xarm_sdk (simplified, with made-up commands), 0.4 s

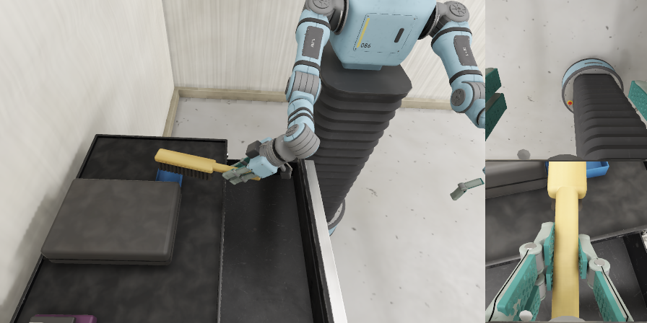R 502 -458 1090, -19 -61 -77, -97 25 5, 21. L 552 211 1075, 0 0 -100, 0 -100 0, 120. Camera 987 -474 1714, -64 5 -76, 0 100 6
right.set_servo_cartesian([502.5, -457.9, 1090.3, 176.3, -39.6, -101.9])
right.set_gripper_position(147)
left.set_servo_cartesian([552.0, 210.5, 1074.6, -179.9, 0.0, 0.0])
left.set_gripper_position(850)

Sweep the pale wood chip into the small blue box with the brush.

right.set_servo_cartesian([508.2, -423.5, 1105.3, 177.8, -43.2, -92.0])
right.set_gripper_position(5)
left.set_servo_cartesian([551.8, 211.8, 1074.5, -180.0, 0.0, 0.0])
